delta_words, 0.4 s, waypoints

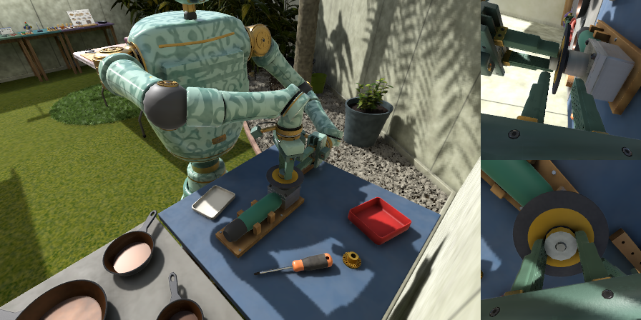R 108 456 570, -1 100 0, -20 0 98, 34. L 165 476 632, -67 0 -74, -1 100 0, 26. Base. Camera 585, -3 58 81, 100 5 0

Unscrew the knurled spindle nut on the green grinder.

R right 1 up 1 away 1 tipaway 1 ccw 51 close 34 L right 0 B500500500
